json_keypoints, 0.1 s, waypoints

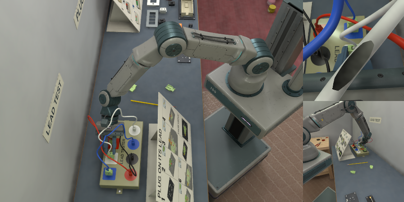R 687 -120 91, 45 55 -70, 78 -62 1, 20. Base. Camera 844 381 1238, -32 -44 -84, -80 60 -1
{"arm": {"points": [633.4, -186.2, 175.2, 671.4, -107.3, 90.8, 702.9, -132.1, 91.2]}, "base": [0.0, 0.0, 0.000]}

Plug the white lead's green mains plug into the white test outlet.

{"arm": {"points": [634.9, -185.0, 160.6, 679.5, -112.2, 75.6, 695.8, -125.1, 75.7]}}
